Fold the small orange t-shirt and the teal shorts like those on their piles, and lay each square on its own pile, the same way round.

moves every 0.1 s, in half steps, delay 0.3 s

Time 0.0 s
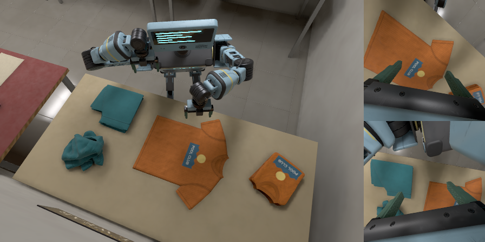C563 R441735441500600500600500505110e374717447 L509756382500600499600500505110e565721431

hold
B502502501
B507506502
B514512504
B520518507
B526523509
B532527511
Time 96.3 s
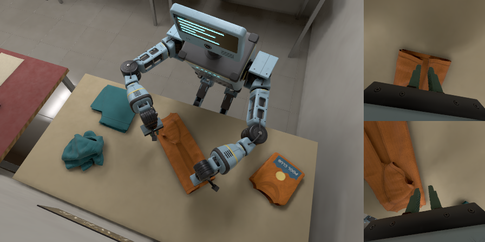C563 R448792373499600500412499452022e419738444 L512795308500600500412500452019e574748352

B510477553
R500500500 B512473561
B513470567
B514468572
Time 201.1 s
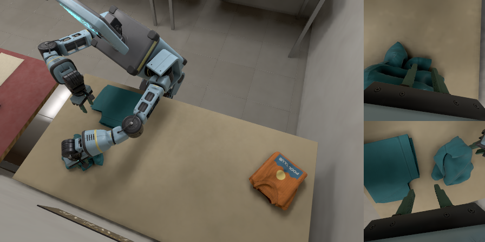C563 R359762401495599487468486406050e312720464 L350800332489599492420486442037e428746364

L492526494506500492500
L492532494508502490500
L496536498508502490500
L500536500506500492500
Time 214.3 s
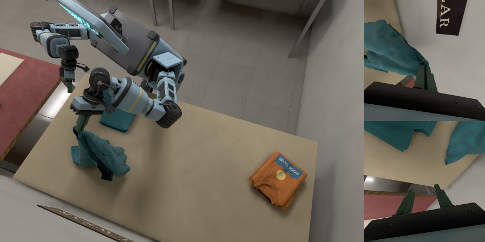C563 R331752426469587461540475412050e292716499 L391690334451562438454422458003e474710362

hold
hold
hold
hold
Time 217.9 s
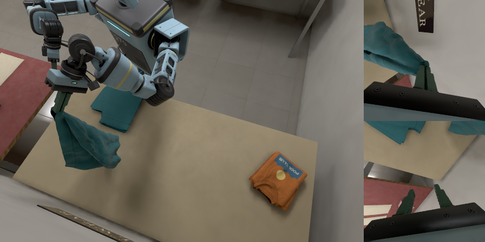C563 R331715426469587461540475412050e302686506 L391653333451562439455422458003e467679370

R500498500
hold
hold
hold
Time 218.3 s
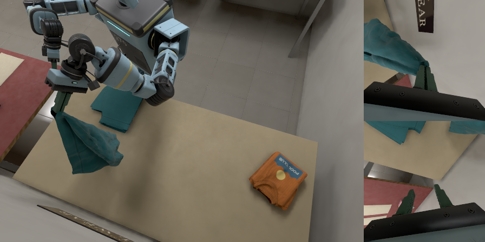C563 R331715426469587461540475412050e302686506 L391653333451562439455422458003e467679370

hold
hold
hold
hold
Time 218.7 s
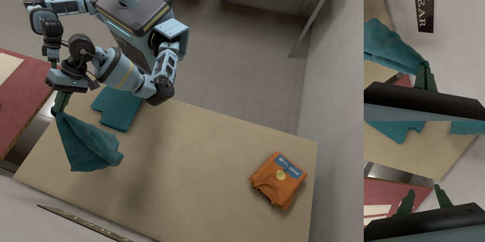C563 R331715426469587461540475412050e302686506 L391653334451562439455422458003e467679371

hold
hold
hold
hold
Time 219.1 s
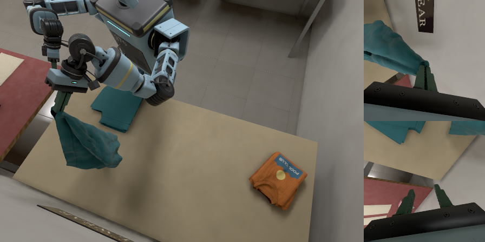C563 R331715426469587461540475412050e302686506 L391653334451562439455422458003e467679371

hold
hold
hold
hold
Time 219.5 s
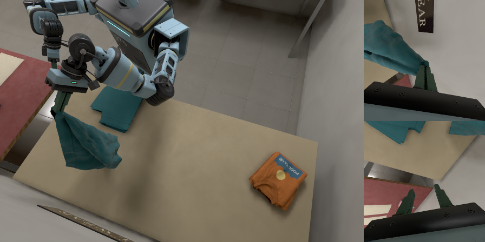C563 R331715426469587461540475412050e302686506 L391653334451562438455421458003e467679371

hold
hold
hold
hold
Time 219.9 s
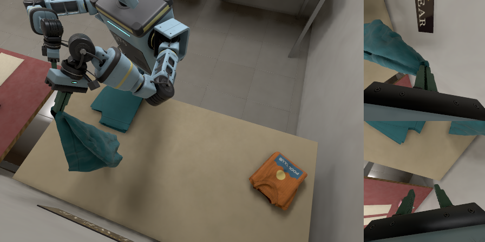C563 R331715426469587461540475412050e302686506 L391653334451562438455421458003e467679371

hold
hold
hold
hold
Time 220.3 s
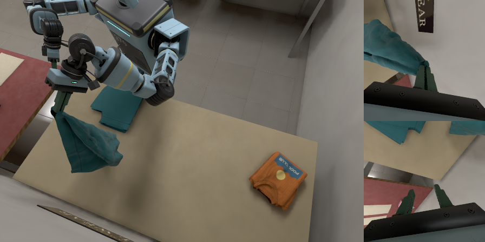C563 R331715426469587461540475412050e302686506 L391653334451562438455421458003e467679371

hold
hold
hold
hold
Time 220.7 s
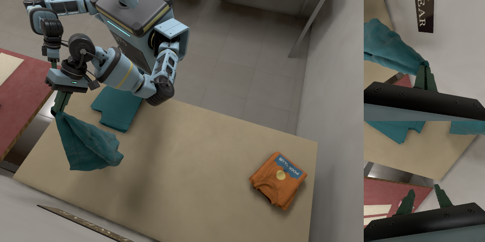C563 R331715426469587461540475412050e302686506 L391653334451562438455421458003e467679371

hold
hold
hold
hold
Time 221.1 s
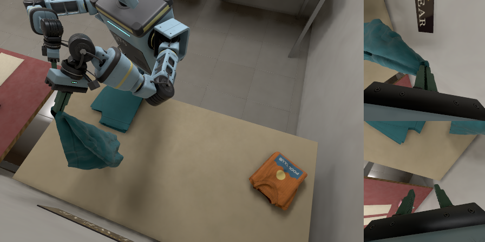C563 R331715426469587461540475412050e302686506 L391653334451562438455421458003e467679371

hold
hold
hold
hold
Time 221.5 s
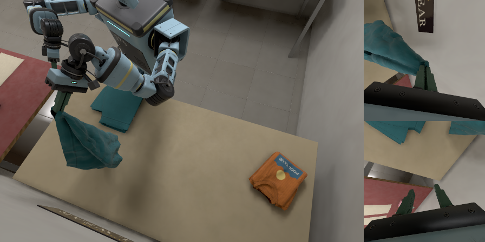C563 R331715426469587461540475412050e302686506 L391653334451562438455421458003e467679371

hold
hold
hold
hold
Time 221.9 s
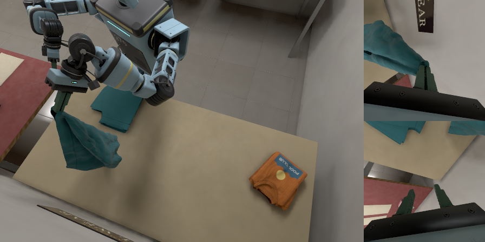C563 R331715426469587461540475412050e302686506 L391653334451562438455421458003e467679371

hold
hold
hold
hold
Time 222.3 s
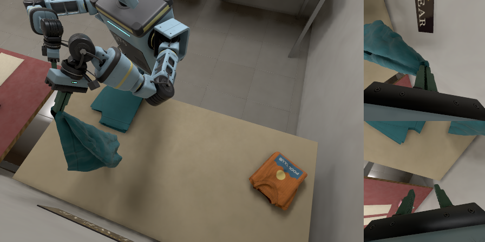C563 R331715426469587461540475412050e302686506 L391653334451562438455421458003e467679371

hold
hold
hold
hold
